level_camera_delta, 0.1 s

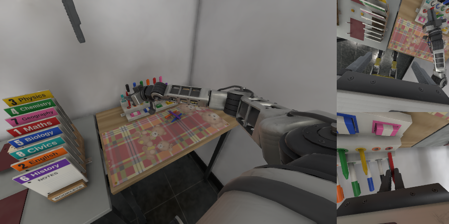R -199 349 533, -79 42 45, -49 0 -87, 10. L -219 40 241, 0 100 0, 81 0 58, 110. Base. Head -36 40. Camera 459, 0 64 77, 100 0 0

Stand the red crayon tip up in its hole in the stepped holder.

R491509503501501501497 L500500500 B500500500 E500499
